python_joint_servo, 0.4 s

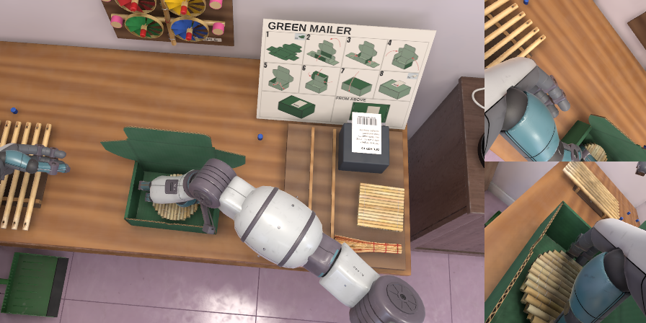R joints 65 14 -66 81 62 -58 -33, 694 181 866, 17 -1 -99, 9 100 0, 119, tips 21 -14 152, 30 126 154, 5 125 155. L joints 50 66 -33 91 91 -66 82, 719 424 1053, 10 -87 -48, -54 -45 71, 55, tips 21 -20 153, 30 -96 155, 6 -96 154. Torso joints 538. Base. Camera 372 -8 2100, 32 1 -95, 2 -100 0
right.servo_j([1.142, 0.238, -1.156, 1.422, 1.078, -1.019, -0.573])
right.gripper.move(0.119)
right.move_thumb(0.021, -0.014, 0.152)
right.move_index(0.030, 0.126, 0.154)
right.move_middle(0.005, 0.125, 0.155)
left.servo_j([0.876, 1.151, -0.581, 1.584, 1.592, -1.147, 1.437])
left.gripper.move(0.055)
left.move_thumb(0.021, -0.020, 0.153)
left.move_index(0.030, -0.096, 0.155)
left.move_middle(0.006, -0.096, 0.154)
torso.move(0.538)
base.move(0.000, 0.000, 0.000)

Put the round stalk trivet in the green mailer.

right.servo_j([1.122, 0.234, -1.161, 1.397, 1.070, -0.991, -0.596])
right.gripper.move(0.104)
right.move_thumb(0.021, 0.010, 0.156)
right.move_index(0.029, 0.110, 0.157)
right.move_middle(0.006, 0.118, 0.155)
